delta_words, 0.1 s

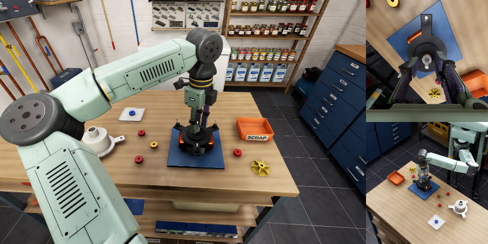R 47 361 411, 0 100 0, 56 0 83, 36. Base. Camera 474, 0 65 76, 100 0 0

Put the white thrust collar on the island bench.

R down 8 tipaway 0 close 26 B500500500
